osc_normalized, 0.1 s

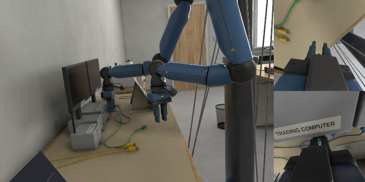R 545 -222 53, -1 0 -100, 0 -100 0, 16. L 266 108 89, -1 -3 -100, -88 -47 2, 26. Base. Camera 309 1036 411, 5 -98 -20, -100 -4 -9

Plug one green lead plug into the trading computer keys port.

[0.018, -0.002, 0.000, 0.000, 0.000, 0.000, 1.00, 0.000, 0.000, 0.000, 0.000, 0.000, 0.000, 0.45, 0.000, 0.000, 0.000]
